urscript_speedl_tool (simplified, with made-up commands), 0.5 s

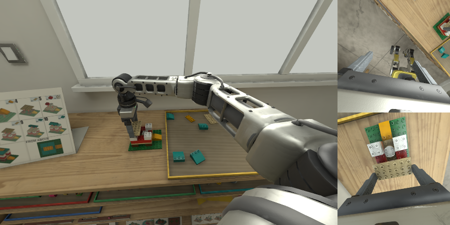R -165 357 396, 0 100 0, 8 0 -100, 95. L -347 57 41, 0 100 0, 84 0 54, 110. Base. Head -33 35. Camera 455, 0 57 82, 100 0 0

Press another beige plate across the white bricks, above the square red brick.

right: speedl(in_tool([0.001, -0.003, 0.009, 0.00, 0.00, 0.00]), a=5)
right: rq_move(58)
left: speedl(in_tool([0.000, 0.000, 0.000, 0.00, 0.00, 0.00]), a=5)
left: rq_move(0)
set_base([0.000, 0.000, 0.000])
set_head([0.00, 0.00])
